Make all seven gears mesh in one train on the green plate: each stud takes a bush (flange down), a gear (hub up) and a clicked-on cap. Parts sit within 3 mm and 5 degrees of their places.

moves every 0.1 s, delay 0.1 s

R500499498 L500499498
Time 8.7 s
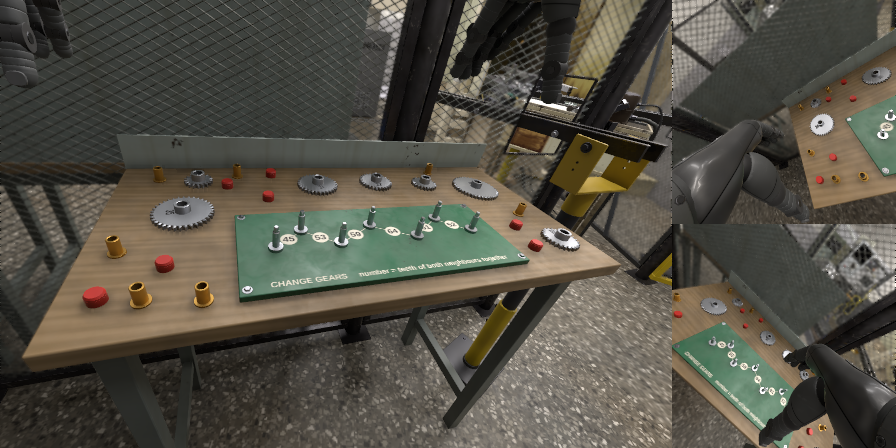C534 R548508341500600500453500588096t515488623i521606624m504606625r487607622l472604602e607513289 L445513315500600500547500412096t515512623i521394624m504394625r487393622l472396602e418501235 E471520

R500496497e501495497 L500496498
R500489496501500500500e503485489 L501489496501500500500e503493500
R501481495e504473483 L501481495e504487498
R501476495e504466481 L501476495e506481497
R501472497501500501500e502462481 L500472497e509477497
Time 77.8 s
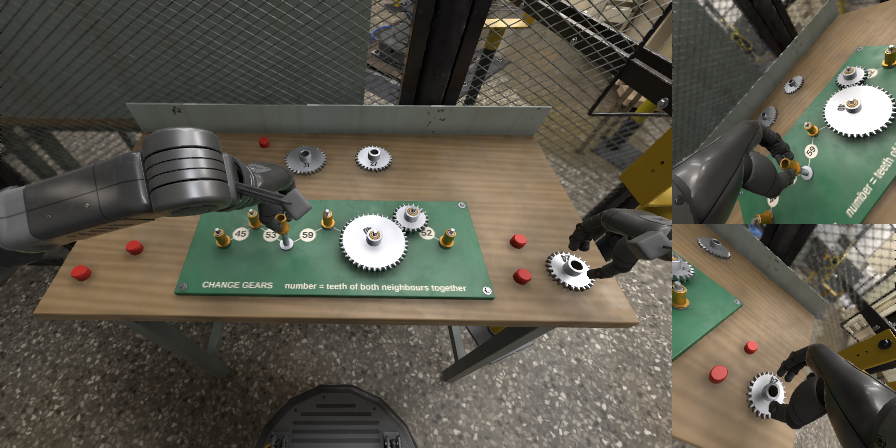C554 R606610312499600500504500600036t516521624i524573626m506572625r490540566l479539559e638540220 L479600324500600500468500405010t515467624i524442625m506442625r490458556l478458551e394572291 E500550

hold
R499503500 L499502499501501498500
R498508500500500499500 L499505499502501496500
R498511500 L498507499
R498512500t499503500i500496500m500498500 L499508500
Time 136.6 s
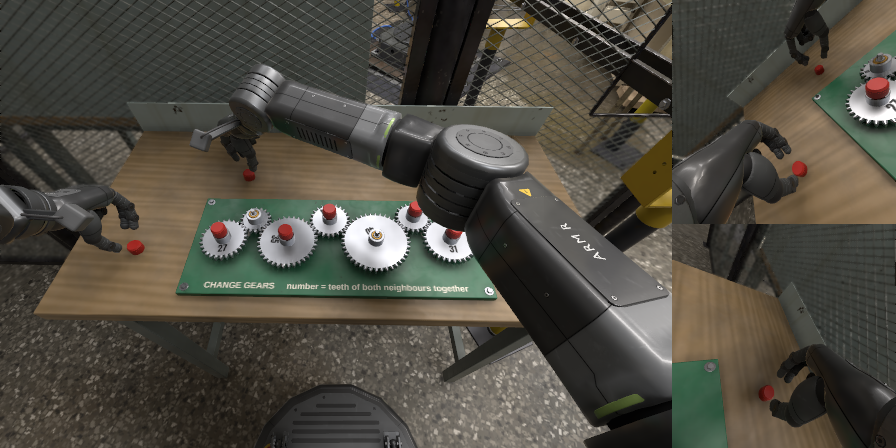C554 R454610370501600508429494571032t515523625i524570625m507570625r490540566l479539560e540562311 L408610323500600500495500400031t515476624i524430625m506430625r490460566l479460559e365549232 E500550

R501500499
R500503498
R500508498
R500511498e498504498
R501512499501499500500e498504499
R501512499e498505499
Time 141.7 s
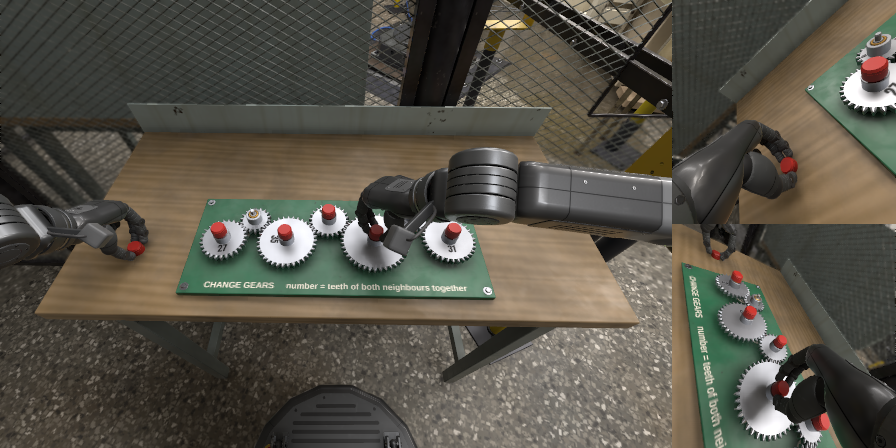C554 R519607324497600503435496576016t514531624i523562625m505562625r490543556l478542551e615562290 L408619323500600500495500400019t515472625i524438626m507438626r490460566l479460559e365551235 E500550

R501496499 Lt502475491i498509496m499509494r500500497
Lt502473490i498511496m499511494l500500497
R501497500 Li498512496m500513494r500500497
Lm500513495r500500497l501499498
Lr500500497l501499498
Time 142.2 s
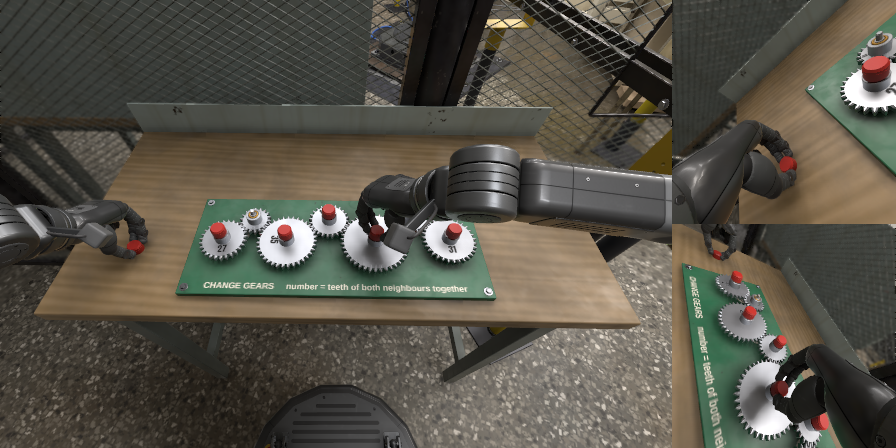C554 R519607323498600502435497576016t514531624i523563625m505563625r490543556l478542551e615561290 L408619323500600500495500400016t516469624i524438625m506437625r490460562l479460556e365551234 E500550

Rt503518494i498490497m500491497 L501498500r500500497l500499498
R501498499t501506498i499497499m500497499 L501491500
R501499499t500499500i500501500m500501500 L501483500r500499497l500500498
R501498500t500499500i500501500 L504473500500501500500
R502495500t500499500i500502500m500502500 L508467501l500499498
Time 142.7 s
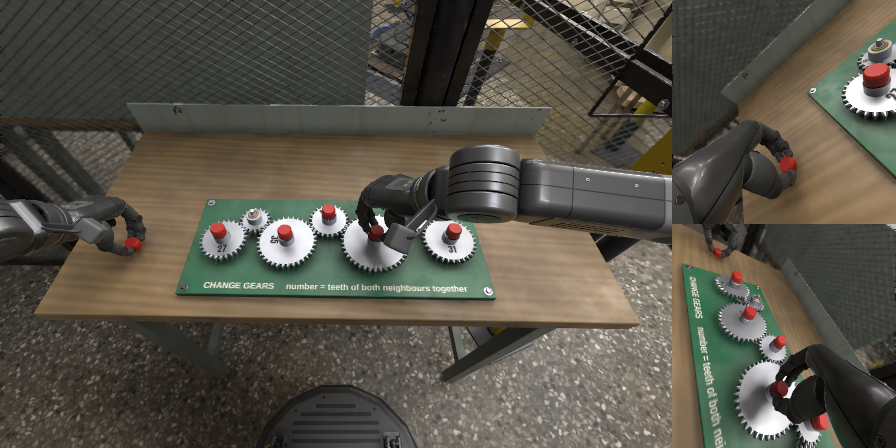C554 R519607323498600503435496576018t514530624i523564626m505564626r490543556l478542551e615562290 L408616323500600500495500400016t516469624i524438625m506437625r490460559l479459554e365550234 E500550

R503487499500501500500t500498500i500502500m500502500 L516467502500502500500
R506481500500502500500t500494500i500506500m500506500r500499501l500499501 L523471504r499499499l500499498
R520480504499505500500t501494500r500499502l500500503 L528477506499502500500
R536482507499509500500t501496500m501504500r500500505l500499503 L533484507499502500500
R546487508499511500500i500501500r500499504l501499506 L537490508500502500500r500498499
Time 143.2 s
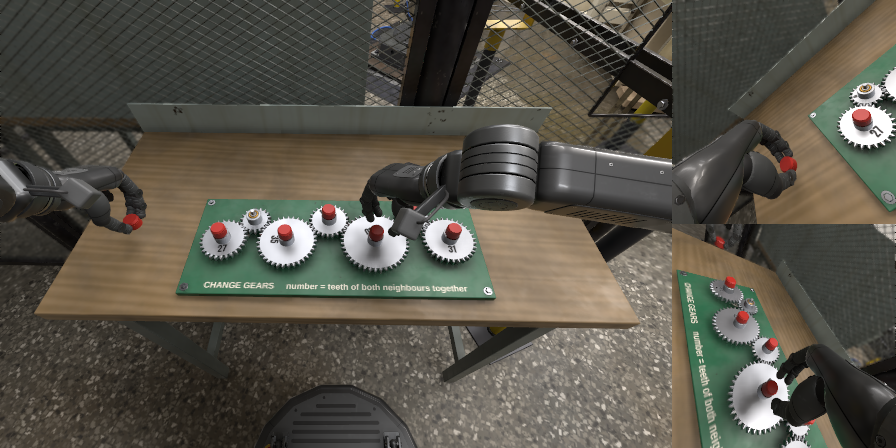C554 R526599325498600502439497580031t514524624i523570626m505570626r490542557l478541553e621557285 L419599325500600499491499400016t516469624i524438625m506437625r490458556l478458551e366554243 E500550

R548494508499510500500r500499507l501498505e525491467 L537494508500502500500
R548496509500510500500l500500503e523491466 L537497508500502500500e511514537
R548496509500510499500r500499504l500500502 L536499508500502500500
R549495509499511499500r500500502 L537499507500503500500
R549496509499511499500 L536500507
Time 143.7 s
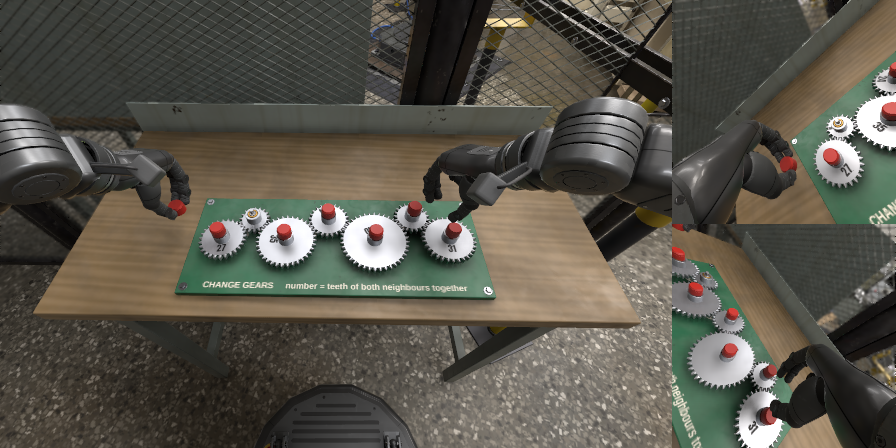C554 R551595330499600502456498590032t514523624i523571626m506571626r490540565l478540558e632553266 L439597330500600499487499401016t516469624i524438625m506437625r490457556l478458550e372562263 E500550

R547496509499511500500 L536499508500502500500
R548496509500511500500l501499501 L537500508500502500500
R548496509500510499500 L536503507500502500500
R546496508499510499500 L533506506500502500500
R536496506499511499500 L522510504500502500500
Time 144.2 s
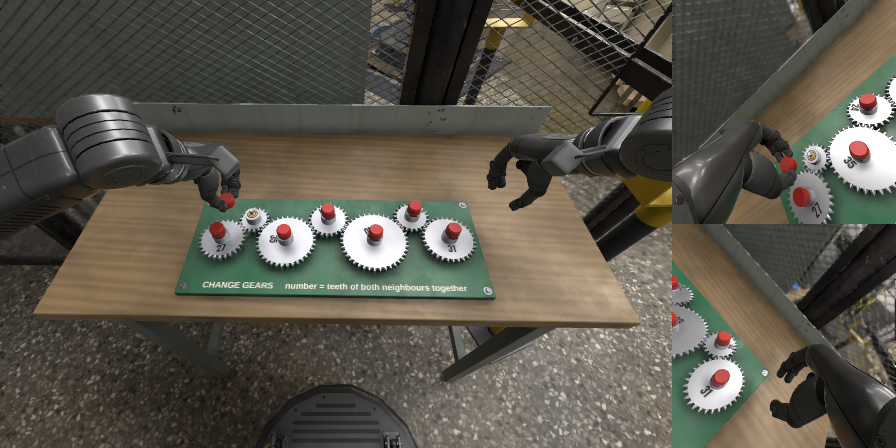C554 R577593335499600501475499597032t514523624i523571626m506571626r490541566l479539560e637551252 L459598334500600499484499401016t516469624i524438625m506437625r490457556l478458550e384569281 E500550

R524497504500510499500 L510512502
R511498502500506500500 L502508500e501501501
R502498500
hold
hold
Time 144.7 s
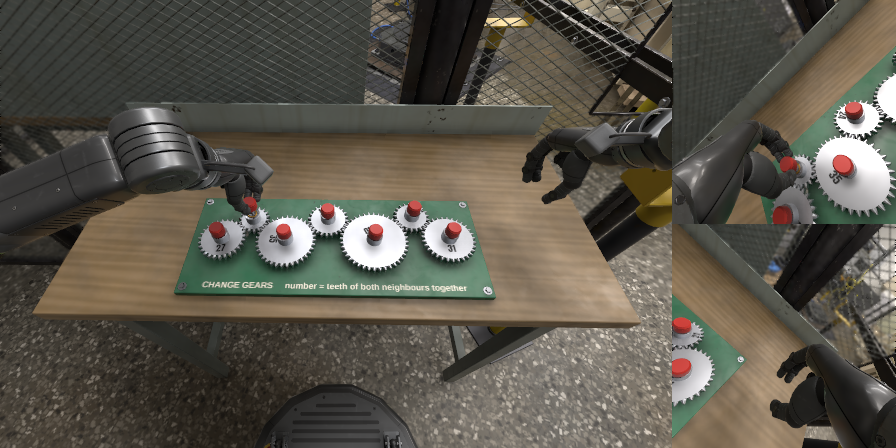C554 R587592337499600500487500599032t514523624i523571626m506571626r490541566l479539560e638551250 L463602335500600499482499402016t516469624i524438625m506437625r490457556l478458550e386570283 E500550

hold
hold
R498499500
L498500500
R498499499
hold
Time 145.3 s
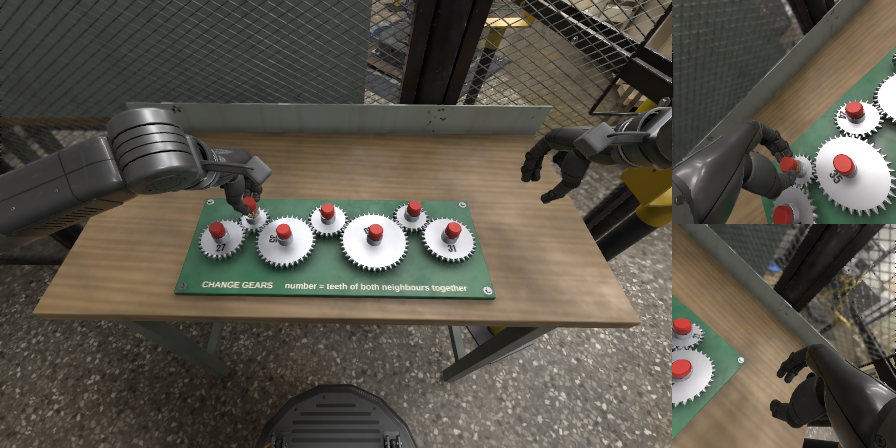C554 R586593337499600500487500599032t514523624i523571626m506571626r490541566l479539560e638551250 L463602335500600499482499402016t516469624i524438625m506437625r490457556l478458550e386570283 E500550

hold
hold
L500501499
L500504499
L500506499500500501500
L500506500
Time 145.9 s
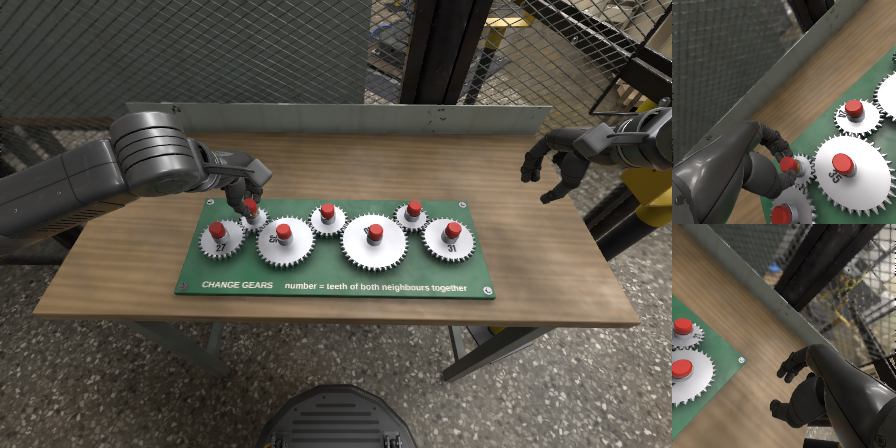C554 R586593337499600500487500599032t514523624i523571626m506571626r490541566l479539560e638551250 L463604335499600499482499402016t516469624i524438625m506437625r490457556l478458550e386571283 E500550

L499507500
L499508499
L499508499
L499508499
hold
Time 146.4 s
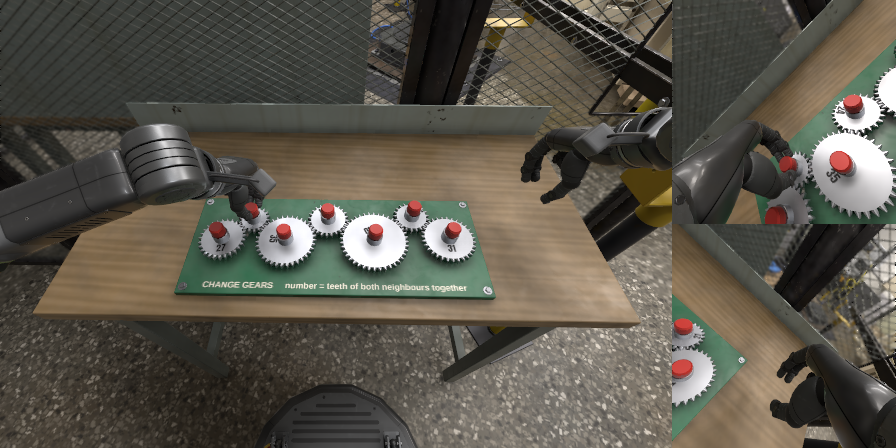C554 R586592337499600500487500599032t514523624i523571626m506571626r490541566l479539560e638551250 L463607335499600500482500402016t515469624i524438625m506438625r490457556l478458550e386572282 E500550

hold
L499503499
L499500499
L499498499
L499496499
Lt501476491i498512496
